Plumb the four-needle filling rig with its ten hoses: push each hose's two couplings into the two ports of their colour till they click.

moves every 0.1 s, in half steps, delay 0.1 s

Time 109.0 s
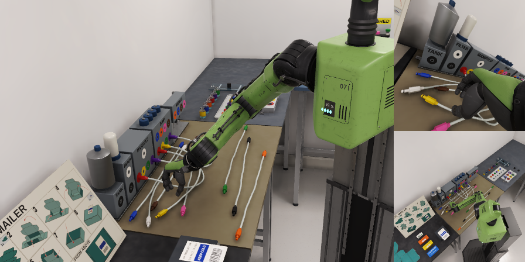C526 R470701545486599503429488569026t515526624i524568626m506567625r490540566e537644588

R502500502
hold
hold
hold
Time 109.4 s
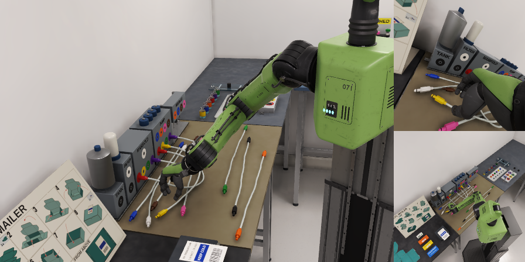C526 R469701541486599503426488567026t515526624i524568626m506567625r490540566e533644585

R500500500
hold
hold
R482522495498500498500t500502500i500497499m500499500
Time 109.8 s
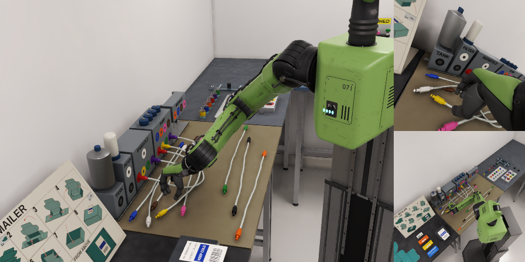C526 R469701542486599503427488567026t515526624i524568626m506567625r490540566e533644586

R467542488494498494500t500508498i499494498m500496499r500500498
R463552483494498494500t500503500i500498500m500499500r500500499
R471548486494498494500t500498501i500502501r500500501
R484542493496498496500r500500501
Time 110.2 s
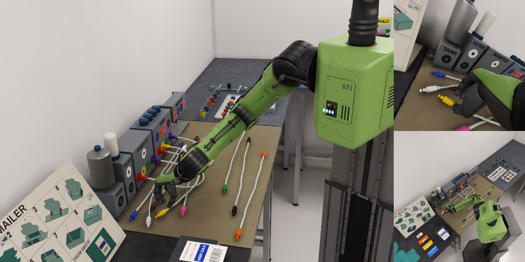C526 R463710539490599500426493566019t515531624i524564625m506565625r490540565e534650580

R494534500496498496500
R500518502
hold
Rt500504500i500494499m500496500
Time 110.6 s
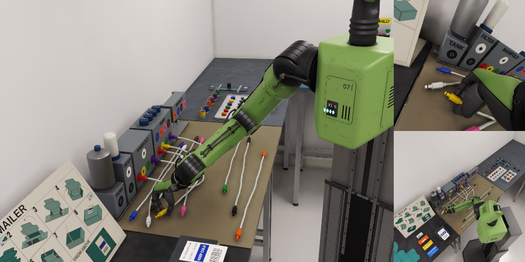C526 R462715538492600497425496566022t515529624i524566626m507566625r490540566e535653576

R498504504t500504500
Ri500495500m500496500
Rt501504500i500496500m500496500
Rt501504500i500496500m500496500
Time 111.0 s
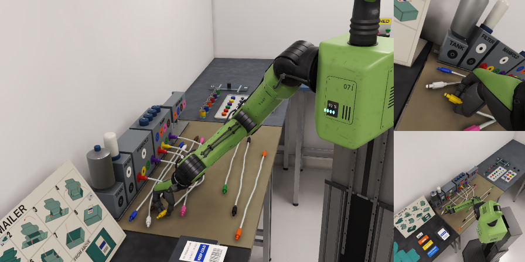C526 R462715538492600497424496565015t514531624i524561625m506562625r490540566e535654576

Rt501502500i500501500m500495500
Rt501500500i500501500m500495500
Rt502504499i499497499m500499499
Rt502513496i499493498m499496497r500500498
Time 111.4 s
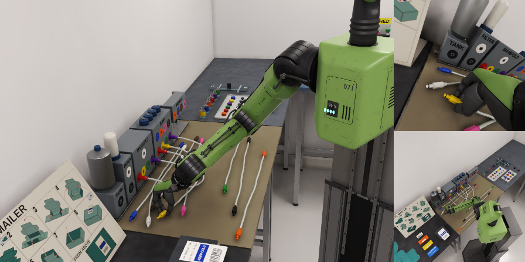C526 R462715538492600497424496565012t514532624i524560625m507558626r490540566e535654576

Rt503521493i498490497m499493496r500500497
Rt503522493i499490497r500500497
Rm500492497r500500497
Ri498490496r500500497
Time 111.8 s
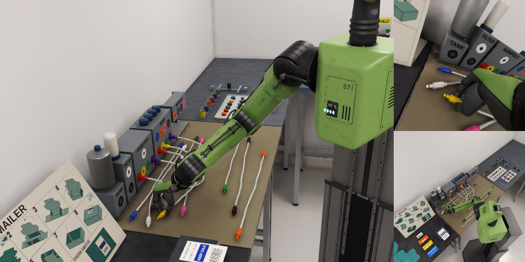C526 R462715538492600497424496565009t514534624i524558625m506557624r490540563e535654576

Rr500500497
Ri498489496r500500497
R497488508502502502500
R495456508506502506500r500501498
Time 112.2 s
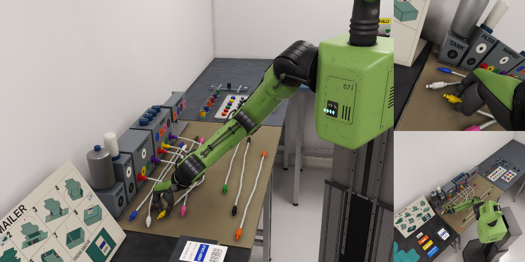C526 R462715538492600497425496566008t514534624i524558625m507557625r490540559e535654576

R496432504509502509500
R504428500509502509500
R506446498t503521492m499491496r500501499
R502474500504500502500
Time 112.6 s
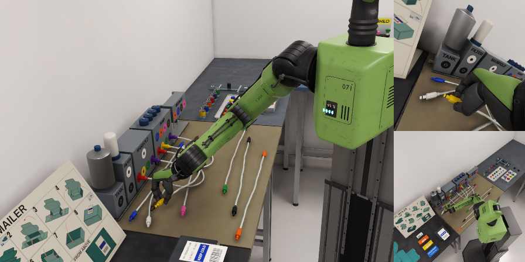C526 R461702539487599502426488566008t514534624i525558625m507557625r490541557e532649580

hold
R498500500r500501499
hold
B499500496
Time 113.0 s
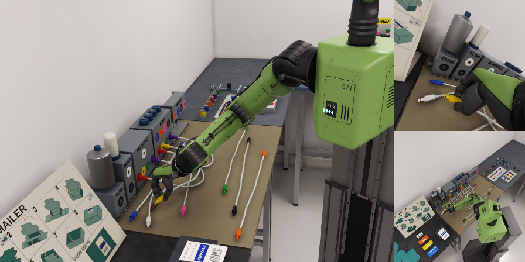C526 R461700539486599503426487566008t514534624i525558625m507557625r490542556e531648580

B496500483
B491500465
R504500504 B487501449
B484501438
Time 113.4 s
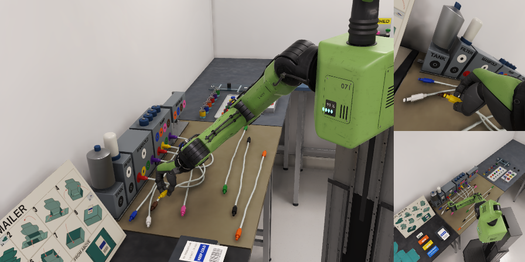C526 R465701549487599505431487571008t514534624i525558625m507557625r490543556e535648585

R504498504 B482501433
B482501434
B485501441
B488501453
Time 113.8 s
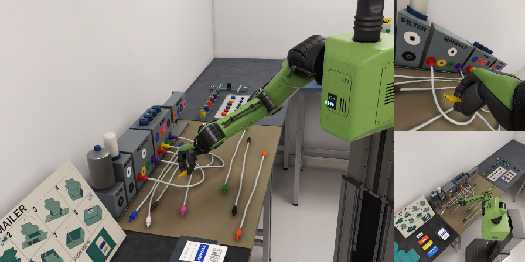C526 R483700580488599507446487583008t514534624i525558625m507557625r490543556e558647601

B492500469
hold
R496500496
hold
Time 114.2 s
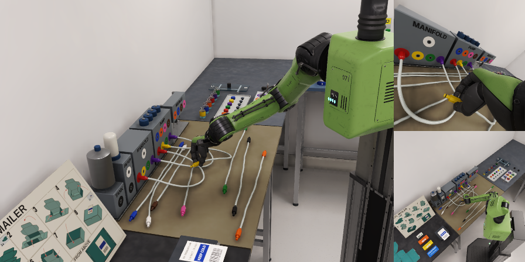C526 R491700591488599508452487587008t514534624i525558625m507557625r490543556e570647608

hold
hold
hold
R475486508500520504500
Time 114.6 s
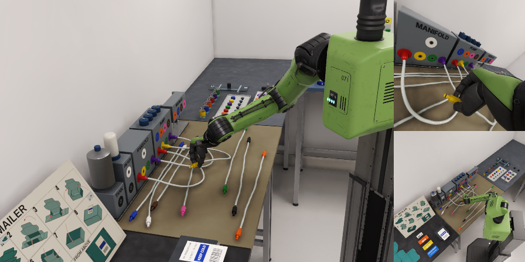C526 R491701591488599508452488587008t514534624i525558625m507557625r490543556e570648607

R451472515497542508500
R437468514495554508500
R437470512491556507500
R438476504488556505500
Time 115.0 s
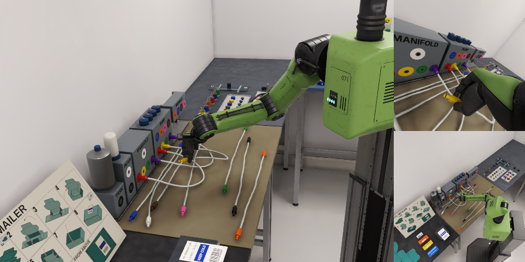C526 R480695593486599508480489597008t514534624i525558625m507557625r490543556e561652600

R436486494484554503500
R429506477478552501500
R424522463474548498500
R437524458476536496500
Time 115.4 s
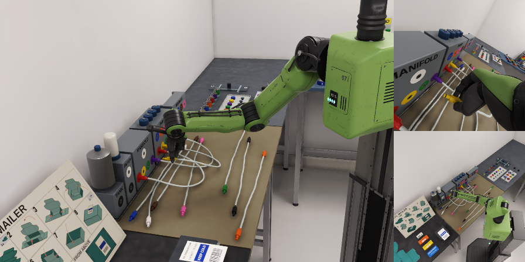C526 R466695590487599499520503598008t514534624i525558625m507557625r490543556e542654585

R459516461482522497500
R482506477492510497500
hold
R500500500
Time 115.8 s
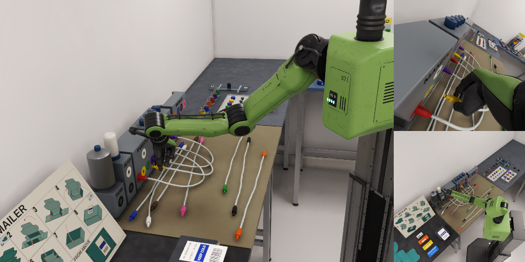C526 R458698583489599491534513593008t514534624i525558625m507557625r490543556e529651572

hold
R496504500500500500500
R486520505498506502500
R471536510494510502500
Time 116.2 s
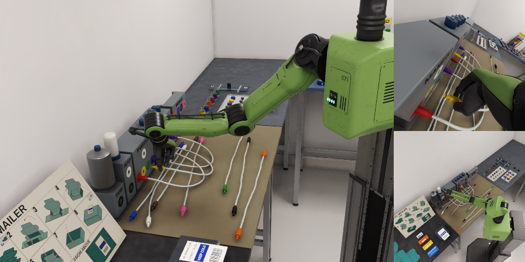C526 R458698583488599490535513593008t514534624i525558625m507557625r490543556e529651572

R463532514492508501500
R461518513492504501500
R467506512494502502500
R477500508496500502500
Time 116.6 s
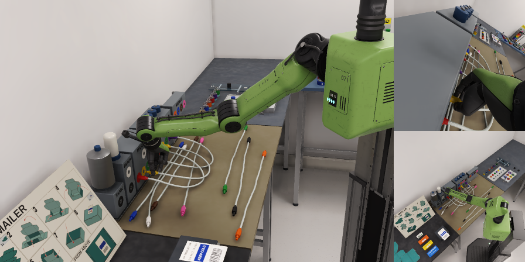C526 R450704585487598485539519590008t514534624i525558625m507557625r490543556e521646568

R490498503498500502500
hold
hold
hold
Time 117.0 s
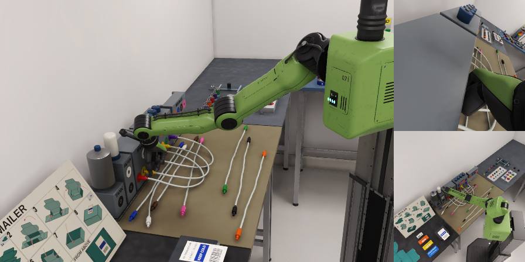C526 R448704586486598483539521590008t514534624i525558625m507557625r490543556e518642567

R490498501500498502500
R482494501498498504500
R484494501498498504500
hold
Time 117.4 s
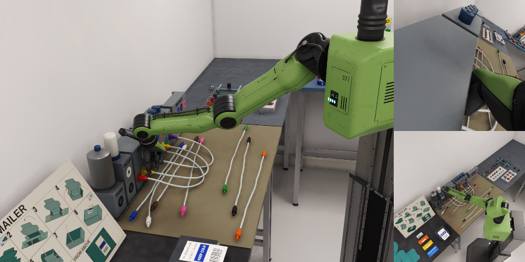C526 R447704586485597482538522590008t514534624i524558625m506557625r490543556e518641566

hold
hold
R484496499500498506500t504526490i497486495m499488495
R474494500497498508500t507541478i495478490m498481489r500500501
R466492500495498510500t510549468i494473486m498475485
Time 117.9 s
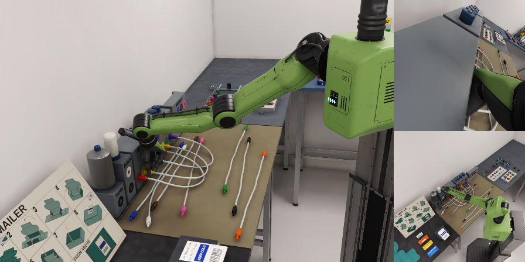C526 R446704586485597482538522590008t513535624i524558625m506557625r490543556e517641566

R460490497495498512500t511549467i494471485m498474484
R466492498r500500499
Rt511548467i494470485m499473484
R468492496
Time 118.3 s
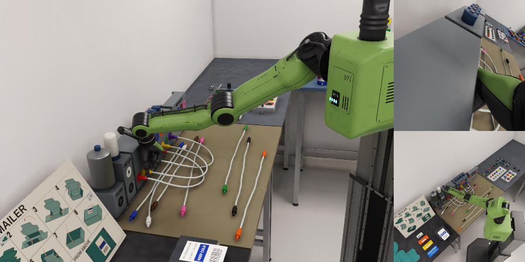C526 R444704587483596480538525589006t512537623i523559626m505558625r490543557e515638565

hold
hold
R486496499500498500500t512548468
R500498500502498496500t509538479i496478489m500480488r500499502
R502500500502498496500t505511495i498495496m501496496r500498506
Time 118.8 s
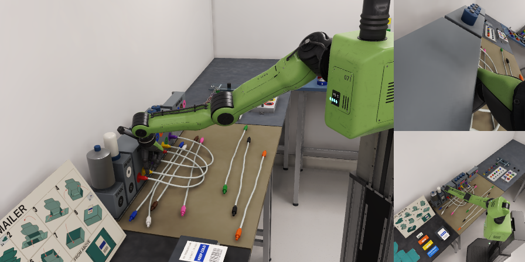C526 R444704587483597480538525589006t512537623i524559626m505558625r490543556e515638565

R502500500t503492500i502507499m501508499r500499507
R500498500t503489501i503508500m501509500r500500507
R500494504500500500500t502488501i503507500m501509501r500499505
R504480506502502498500t501494501i501503500m500504501
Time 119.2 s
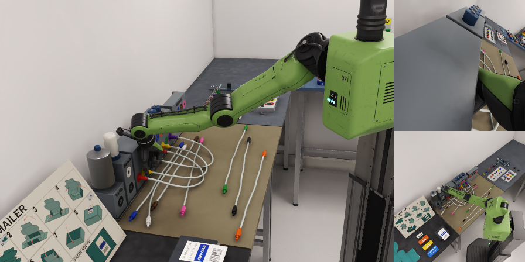C526 R445704586485597481537523590018t515531623i523565625m506565624r490541563e515639565

R510460507506500496500m500500501
R526444506510498495500t500501500m500499500
R540440501512494495500i500499500m500499500
R542458495514478499500
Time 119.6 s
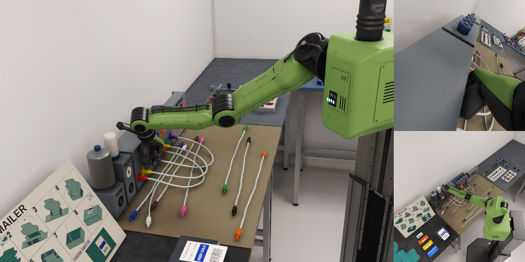C526 R447696588487598485538519591027t515525624i524568625m507568626r490540566e518641569

R537482488514460503500
R531500482512450503500
R525506480510446503500
R526508474510446503500
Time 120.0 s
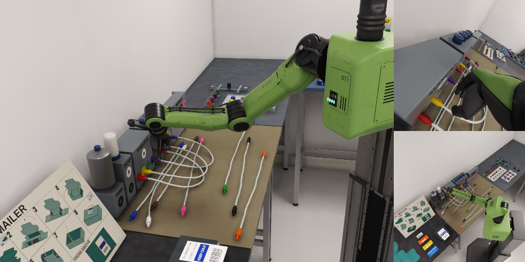C526 R455691587489599492514510598026t515526624i524567625m507567625r490540566e530650577

R530508470510446501500
R535508464510446501500
R537510462508446501500
R539514461508446501500
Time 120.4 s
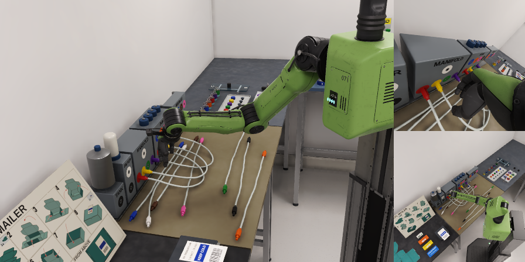C526 R462692581490599495474502597026t515526624i524567625m507567625r490540566e543656583

R541516457508446501500
R545516455508446499500
R547518451506446498500
R550520449506446500500
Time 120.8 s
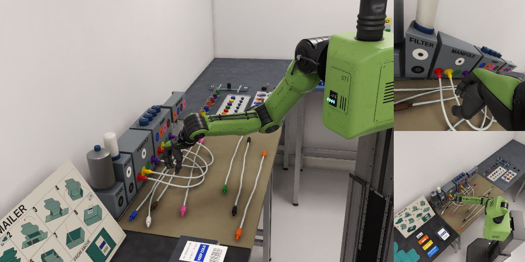C526 R471695573492600498438497579026t515526624i524567625m507567625r490540566e556658589

R552522449504446502500
R556520448504446502500
R560518446504446502500
R564514446504446504500
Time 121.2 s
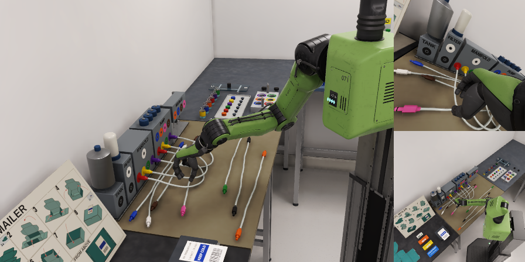C526 R482699562492600499412493548026t515526624i524567625m507567625r490540566e569659594

R566510446502448506500
R557506454500458506500
R544502465500468504500
R525502480500482502500
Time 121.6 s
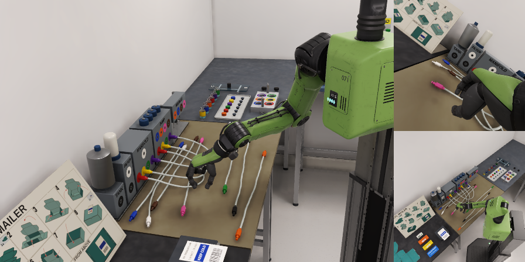C526 R494701552488599497401489513026t515526624i524567625m507567625r490540566e582657598

hold
hold
hold
hold
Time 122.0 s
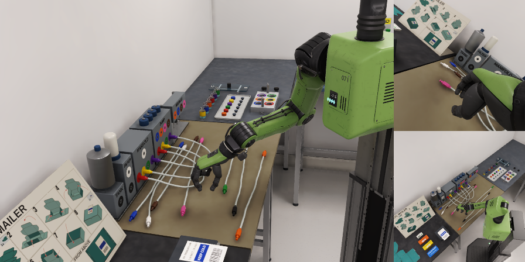C526 R497701549487599496401488505026t515526624i524567625m507567625r490540566e585657599

hold
B498500495
B493500481
B485501462
B479501446
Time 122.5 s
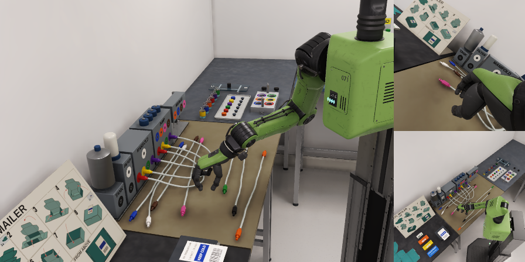C526 R499701552488599497401488507026t515526624i524567625m507567625r490540566e587657599

R508496505 B477501440
B478501444
B483501456
B491500476
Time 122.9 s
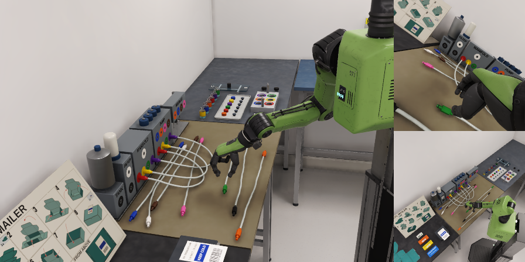C526 R516701573487599498403488522026t515526624i524567625m507567625r490540566e610657606

R494502498
R492502495
hold
hold
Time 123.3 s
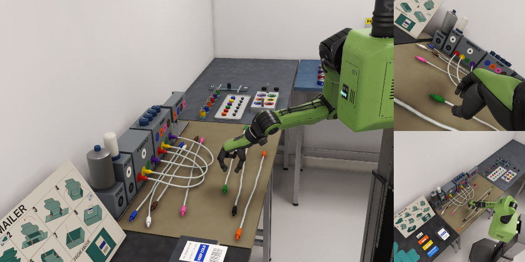C526 R520701577487599499404488527026t515526624i524567625m507567625r490540566e616657607

hold
hold
hold
R487524489498500498500m500499500
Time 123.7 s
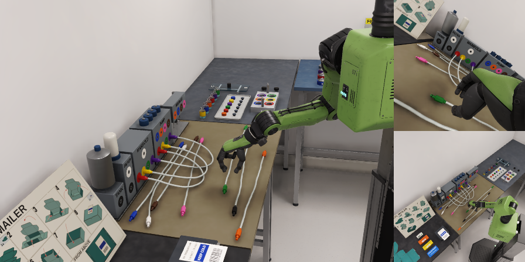C526 R520701577487599499404488526026t515526624i524567625m507567625r490540566e616657606

R475546478498498496500t500503500i499499500m500498499
R474550472496496496500t501511498i499495499m500494498r500501498
R478544474t500503500i500499500m500498500r500501500
R487540487498498498500t499497501m500502501r500500501
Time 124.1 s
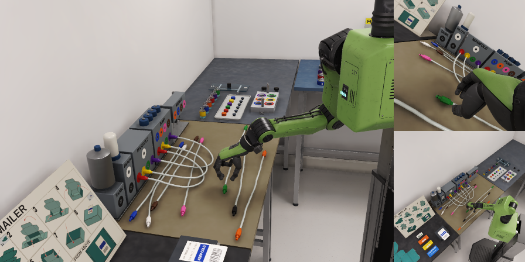C526 R516708573489599498404490525020t516530624i523565625m507565624r490540565e614664597

R494534496498498498500
R498520500
hold
Rt501505500i500496500m500495500
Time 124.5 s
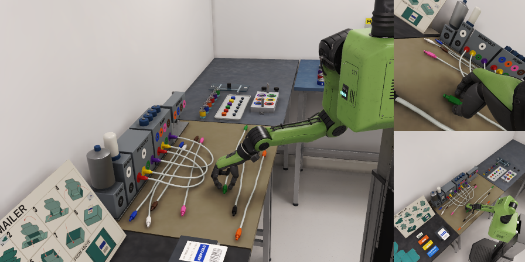C526 R514715571490599496403492524022t514529624i524566625m507566625r490540566e613667592

hold
Ri500496500m500495500
Rt501504500i500496500m500495500
Rt501504500i500496500m500495500
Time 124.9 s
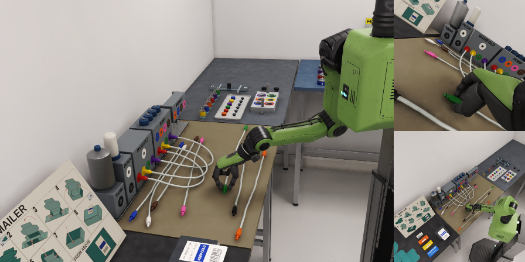C526 R515715571491599496403492524014t514532624i524562625m507562625r490540566e613667591

Rt500501500i500496500m500494500
Rt501505498i499498499m500497498r500500499
Rt502514495i499495498m499494496r500500497
Rt503523491i498491496m499491494
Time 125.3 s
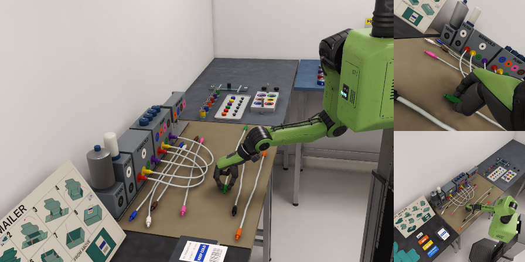C526 R514715571490599496403492524011t514533624i524559625m507558626r490540566e613667591

Rt503524491i498490496m499490495r500500497
Rm499490495r500500497
Rr500500497
Ri499489496m499489495r500500497
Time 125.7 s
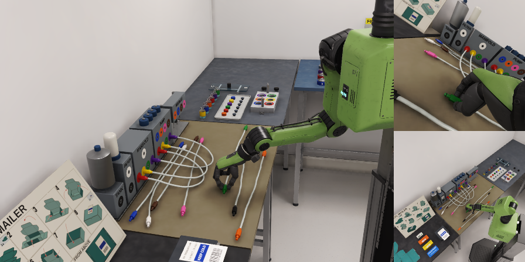C526 R515715571491599496403492524008t515535623i523559625m506557625r490540562e613667591

Rm500489495r500500497
hold
R494486502500502502500r500501498
R482450497498506504500
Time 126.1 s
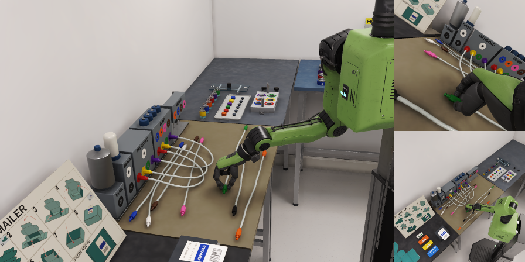C526 R515715571490599496403492524008t515535624i524559625m507557625r490540558e613667591

R463418483493512508500
R446402466487518509500t503523491r500501499
R431402451479520511500
R422406443473520512500
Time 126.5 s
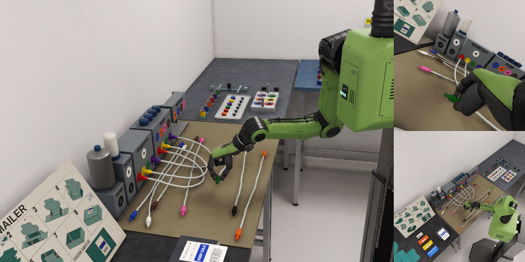C526 R507700567485599492406489532008t515535624i524559625m507558625r490542557e606668590

R420412438471520512500r499501499
R424414435469516510500
R430412433469514510500
R434406433469512510500
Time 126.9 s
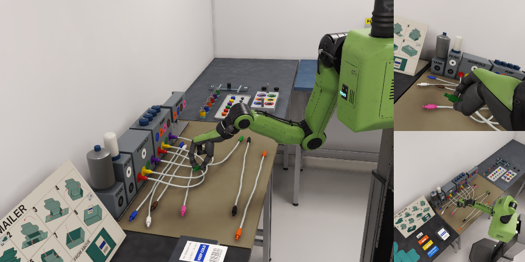C526 R490681554475593475413490548008t515535624i524559625m507558625r489543556e587672576

R440402434471510510500
R446400432471506508500
R454396433471504508500
R462392433471504508500
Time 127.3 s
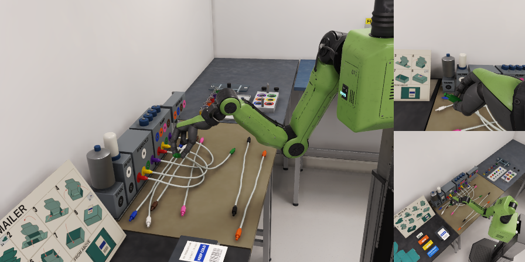C526 R477660539467584457417495555008t515535624i524559625m507558625r489543556e569669562

R468390434473502508500
R475388432474498506500
R483386433476498506500
R490384435476496506500
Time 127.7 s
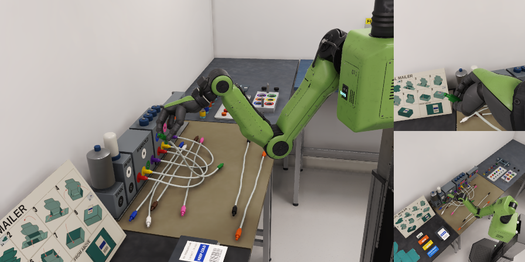C526 R470636524462572442418502557008t515536624i524559625m507558625r489543556e553660548

R498382438478496506500
R504380442478496506500
R513382463476502506500
R520384497472512506500
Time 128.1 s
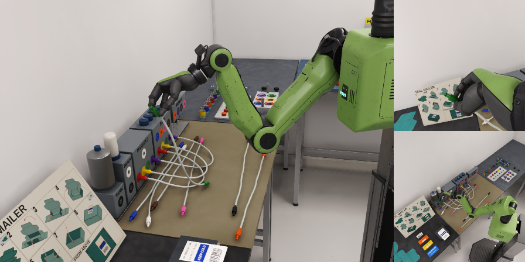C526 R469611511461559430416508554008t515536624i524559625m507558625r489543556e541647536

R525412546474524506500
R524458596478536506500
R522500624483542507500
R523524630489542507500
